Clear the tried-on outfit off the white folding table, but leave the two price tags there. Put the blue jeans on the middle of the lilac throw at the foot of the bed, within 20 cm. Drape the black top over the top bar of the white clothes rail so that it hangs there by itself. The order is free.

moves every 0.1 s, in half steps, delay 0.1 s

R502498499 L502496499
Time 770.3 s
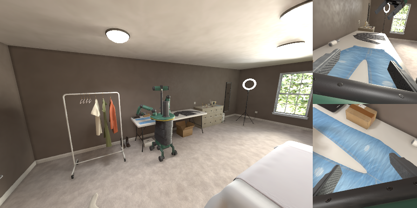C510 R525650968446573541536476590110e570564871 L431680930582507557556514418110e411616855

B500498500
B499495500
B498489499
L507496501 B498483499
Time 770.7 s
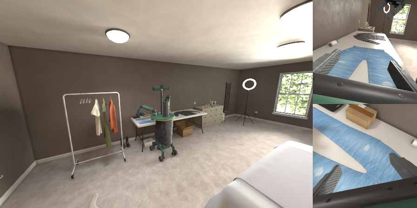C510 R526650969446573542536475590110e572564871 L433680931582506557556513418110e413616856

B497477499
B496472499
B495467499
R506498499 B495462498
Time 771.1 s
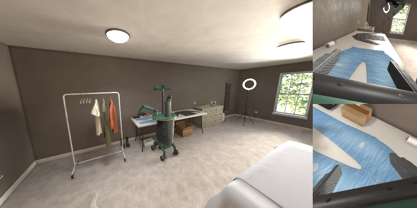C510 R538650974446573542536475590110e584564876 L445680936582507556555514418110e425615861

B494458498
B494454498
B493449497
B492445497
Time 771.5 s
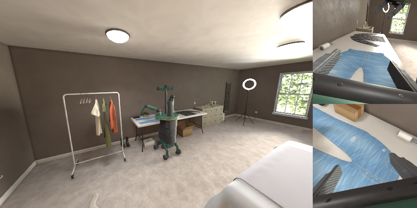C510 R558650981447573542537475590110e603564884 L464680944583506556555514417110e443615869

B492441497
B492438497
B491435497
B491433497
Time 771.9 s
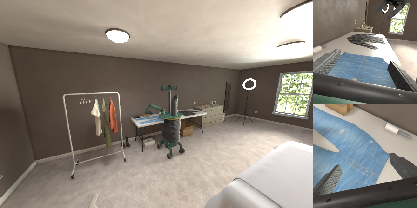C510 R585650991447573543538476589110e628564893 L490680956583507555554514417110e469615880

B490431497
B490430497
B490428496
B490427496
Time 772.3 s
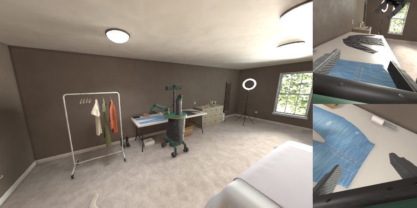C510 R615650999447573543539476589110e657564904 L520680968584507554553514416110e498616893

B490427497
B490427497
B490428496
B490429496
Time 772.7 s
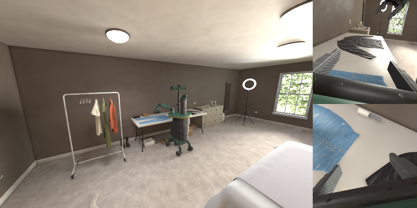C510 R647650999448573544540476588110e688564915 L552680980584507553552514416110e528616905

B490430497
B490432497
B491434497
B491436497
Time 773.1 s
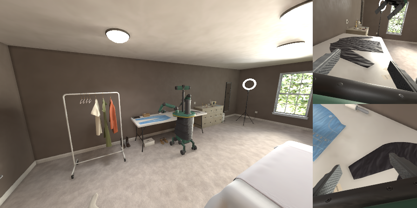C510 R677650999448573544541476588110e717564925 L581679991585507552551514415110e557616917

B492439497
B492443497
B493447497
B493451498
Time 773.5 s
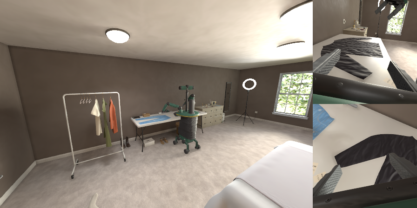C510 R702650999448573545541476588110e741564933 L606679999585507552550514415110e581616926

B494455498
B494460498
B495465498
B496469498
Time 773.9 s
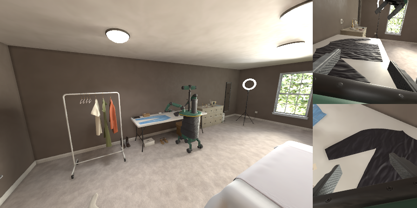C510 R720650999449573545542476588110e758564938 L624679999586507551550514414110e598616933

B496474499
B497480499
B498486499
B499491500
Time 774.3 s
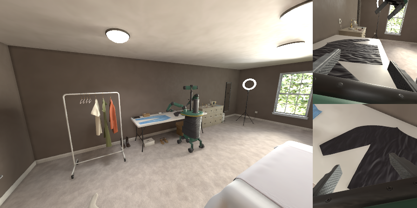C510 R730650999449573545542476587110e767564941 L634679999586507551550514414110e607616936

hold
hold
hold
hold
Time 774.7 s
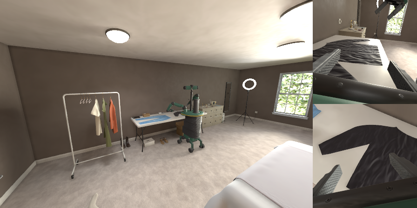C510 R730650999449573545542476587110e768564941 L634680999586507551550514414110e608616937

hold
hold
hold
R505502502
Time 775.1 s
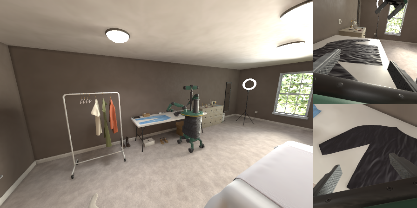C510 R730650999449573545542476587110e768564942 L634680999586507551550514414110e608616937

R510512507498504496500
R519526513497508493500
R529542522493510490500
R538558527492512486500e486494557
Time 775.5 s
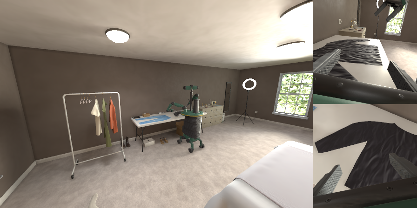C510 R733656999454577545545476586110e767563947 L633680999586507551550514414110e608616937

R544570531491516484500e486494567
R551582532490518483500e494498579
R557592529490520483500
R559598524488520483500
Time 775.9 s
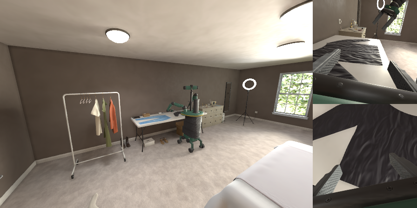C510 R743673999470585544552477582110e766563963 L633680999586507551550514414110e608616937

R557602520489520485500e524518603
R555604515491520489500e544528608
R549602511492522493500e560538605
R538596507492522497500e570548598
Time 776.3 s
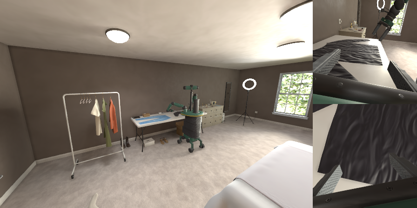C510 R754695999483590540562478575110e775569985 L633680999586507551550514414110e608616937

R527586507496524502500e581560589
R517574510501524506500e593568575
R509558516503526512500e600576558
R505542522507530515500e606584540
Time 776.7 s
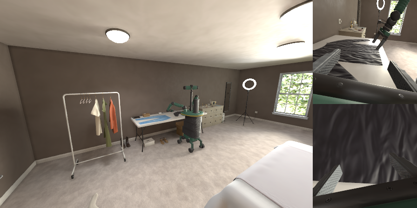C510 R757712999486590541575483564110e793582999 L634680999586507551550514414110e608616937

R505528526509532516500e605588525
R506512532512532517500e601590510
R510498537513534518500e595588497
R518486540514536518500e586586486
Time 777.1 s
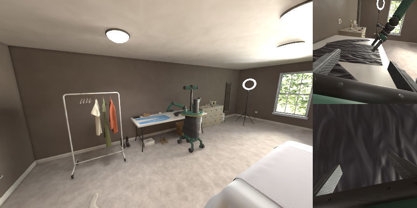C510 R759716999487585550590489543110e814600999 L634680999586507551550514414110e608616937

R526480539514534516500e573578478
R529478535513532514500e562574477
R529476531512530512500e551564477
R528478525509524511500e541552475
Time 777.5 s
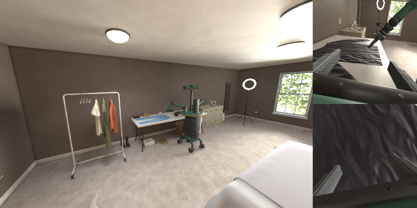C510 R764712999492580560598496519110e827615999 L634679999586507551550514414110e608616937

R525480517509518509500e528540479
R517486510507514506500e518528487
R511490504e508514494
Re502506499
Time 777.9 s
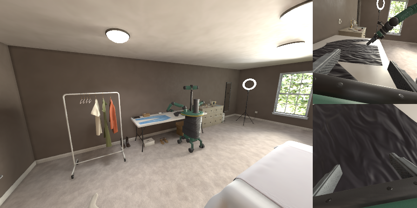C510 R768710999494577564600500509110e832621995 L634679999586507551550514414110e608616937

R500498500500500500500
R499498498
hold
hold
hold
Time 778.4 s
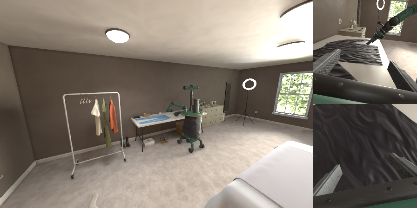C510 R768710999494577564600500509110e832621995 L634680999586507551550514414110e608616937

R500494496
hold
hold
hold
R499514498503500501495 L491500509497494499500
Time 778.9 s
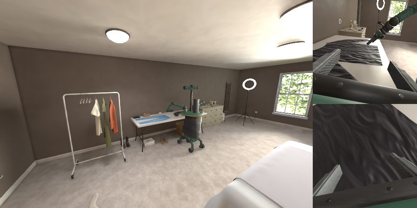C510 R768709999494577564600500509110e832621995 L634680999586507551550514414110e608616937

R498530496504500500489 L480504518493486499500
R500540496504500500500 L467508528489476500500
R500544496504500500496 L457510537487470499500
R502544495504502500500 L451512542485466500500
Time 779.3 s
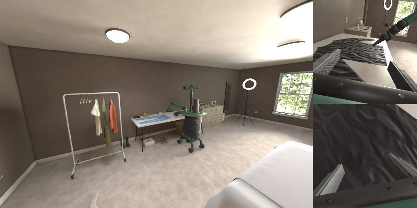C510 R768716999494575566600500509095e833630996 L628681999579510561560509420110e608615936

R501542497504502500500 L449514543482464499500
R501532497 L447514539482464499500
R501524497503500501500 L445516533485464500500
R501518497 L442516528485466500500
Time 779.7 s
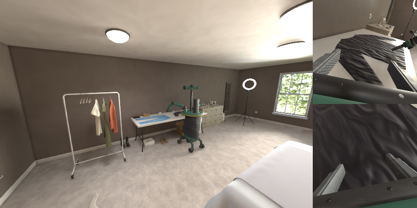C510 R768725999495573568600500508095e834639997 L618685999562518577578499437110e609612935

R501516497 L440518522482466499500
R501516497 L438518519482464499500
R502516499 L436520513485464500500
R501510497500500500497 L433522508485464500500
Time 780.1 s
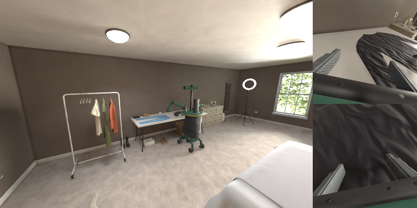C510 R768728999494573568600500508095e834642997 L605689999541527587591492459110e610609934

L434522503483466501500
R502510499 L435522501482466499500
R502510499 L437522495482464499500
L436522489483464501500
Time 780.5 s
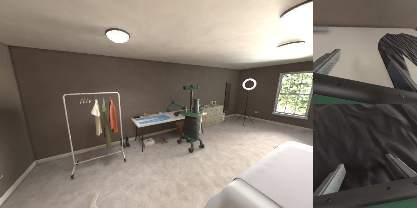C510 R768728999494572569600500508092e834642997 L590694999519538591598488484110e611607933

L435520483483466501500
L435520477482466499500
L437522471482464499500
L440520468483464501500
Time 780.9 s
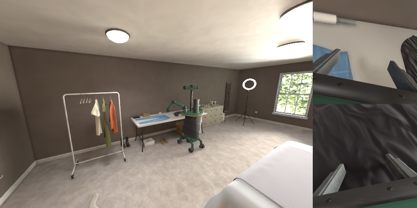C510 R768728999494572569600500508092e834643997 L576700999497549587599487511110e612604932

L442520463483466501500
L444518457482466499500
L446516454482466499500
L448516449483464501500
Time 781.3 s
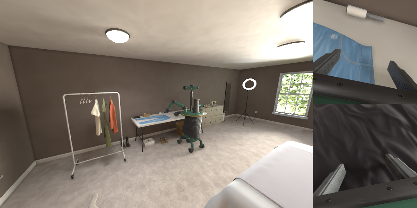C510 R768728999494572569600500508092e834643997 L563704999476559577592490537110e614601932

L451516443483464501500
L453514440483466501500
L456514441482466499500
L461518452487470499500
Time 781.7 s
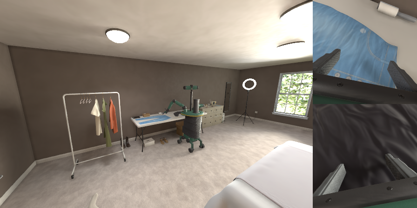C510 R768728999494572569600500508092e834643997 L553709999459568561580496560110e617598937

L466526467489478500500
L474540485492486501500
L480548500
L486550508498498501500
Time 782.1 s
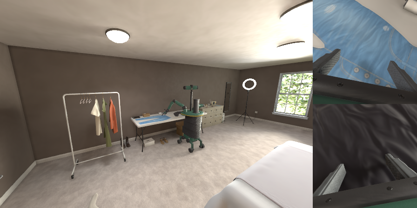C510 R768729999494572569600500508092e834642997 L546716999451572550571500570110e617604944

L491546509
L496536506
L502528504
L501524502
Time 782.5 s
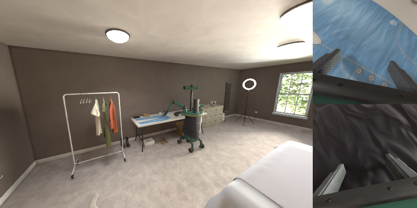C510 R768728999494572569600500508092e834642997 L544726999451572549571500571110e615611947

L503522501
L502514499
hold
hold
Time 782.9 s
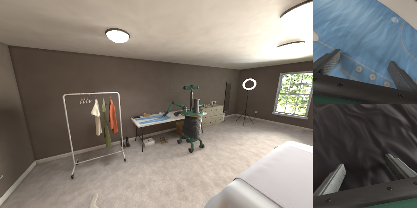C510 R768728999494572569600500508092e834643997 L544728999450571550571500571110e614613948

R502510499497500499490 L502512499499500498490
R502510499496500500490 L502512499497500497490
R502510499496500500490 L504512500497500497490
R500510500497500499490 L504512500498500496490
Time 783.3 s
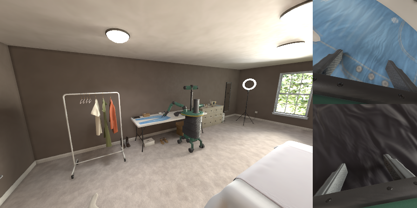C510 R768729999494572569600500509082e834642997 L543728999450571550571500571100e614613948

R500510500497500499490 L504512500499500498490
R499510498498502501490 L503512501497500499490
R502510499496502502490 L504512500497500497490
R502510499496500500490 L504512500498500496490
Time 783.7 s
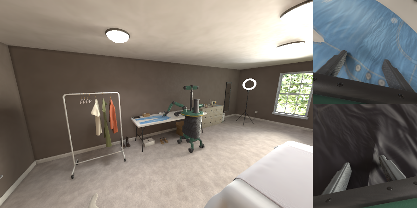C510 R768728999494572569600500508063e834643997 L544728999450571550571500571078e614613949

R499510498497500499490 L502512499498500496490
R497510499497500499490 L504512498497500497490
R499510498496500500490 L504512500497500499490
R502510499496500500490 L504512500499500498490
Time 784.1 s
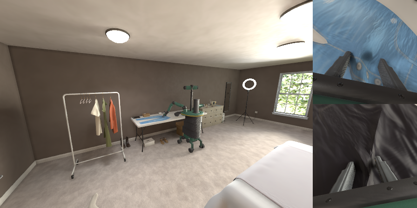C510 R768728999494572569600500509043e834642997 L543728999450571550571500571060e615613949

R502510499498500501490 L504512500498500496490
R500510500498502501490 L504512498497500497490
R499510498496502500490 L504512498497500497490
R499510498496500500490 L504512500498500496490
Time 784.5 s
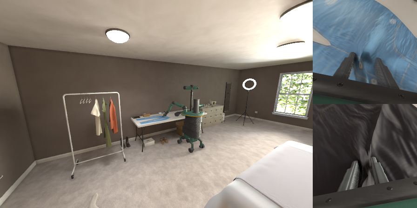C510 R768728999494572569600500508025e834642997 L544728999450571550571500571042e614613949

R499510498497500499490 L504512498498500496490
R499510498497500499492 L504512500497500497490
R500510500496500500492 L504512500497500497490
R502510499496500500495 L505512502498500496490
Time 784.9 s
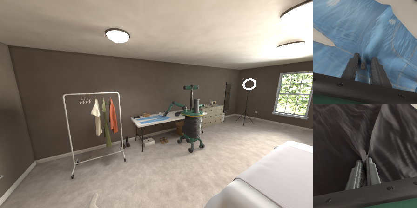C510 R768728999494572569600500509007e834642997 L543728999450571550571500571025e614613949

L505512502498500496490
L508512503499500498490
L508512503499500498491
L508512503498502496494
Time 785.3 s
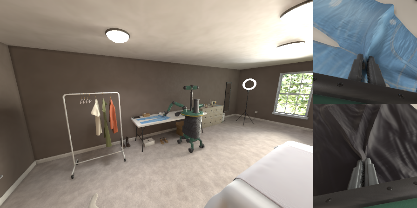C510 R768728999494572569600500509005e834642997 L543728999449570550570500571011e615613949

L505512502498502496495
L505512502
hold
hold
L505512502497500497490
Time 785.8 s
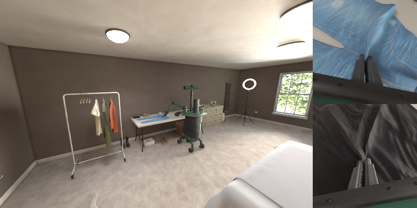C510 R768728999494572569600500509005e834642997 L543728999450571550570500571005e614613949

hold
hold
hold
R500500500 L505500502
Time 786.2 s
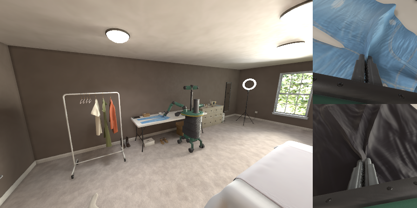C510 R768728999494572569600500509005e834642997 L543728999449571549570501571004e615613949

R500480500 L505480502
R500456500 L505454502
R499436498 L505432498
R498426501503500501500 L509420496503500501500
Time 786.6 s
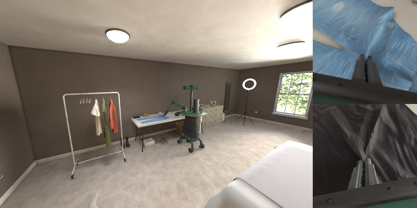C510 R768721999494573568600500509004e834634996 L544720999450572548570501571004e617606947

R494422507 L514414496
R487416515504500500500e492444497 L520406495503498501500
R480406524504500500500e484440503 L528394494503496503500
R475398528507498501500 L532386492504494505500
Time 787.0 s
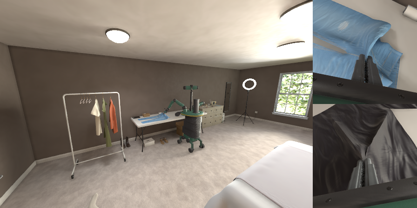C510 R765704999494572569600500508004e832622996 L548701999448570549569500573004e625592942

R474394529507498501500 L533384492504494505500
R475394528507498501500 L533386492504496505500
R475394528507498501500 L532384492503496503500
R477394526507498501500 L531384491503496503500
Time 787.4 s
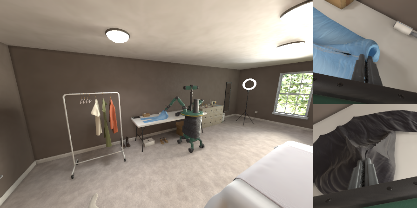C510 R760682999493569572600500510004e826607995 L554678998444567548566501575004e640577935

R478394523507498501500e474450490 L530382493503496503500
R480394520e475458489 L527386492504496505500
R481398515504498500500 L524388494
R483400510507498501500 L522390495503498503500
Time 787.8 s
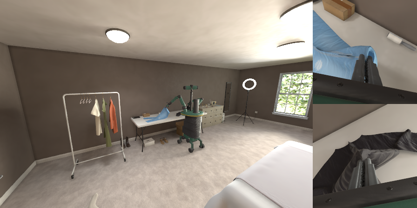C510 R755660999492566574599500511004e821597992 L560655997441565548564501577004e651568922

R484396507507498501500 L519384494503498503500
R485392505506498499500 L520382495505500502500e539486454
R487390499504498500500 L520382495503500503500e533490457
R488390497505498502500 L518382496503500503500e522496455
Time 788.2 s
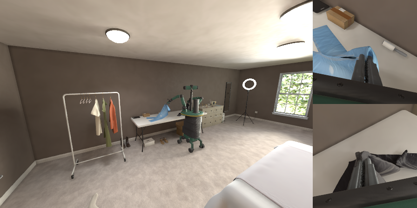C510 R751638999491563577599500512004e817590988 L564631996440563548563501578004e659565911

R490388493505498502500 L517378494503500503500e507502451
R491388489504496500500 L515374495505502502500e489508446
R491388484504496500500 L515374493506502504500e472514447
R491388484 L513376494e463518455
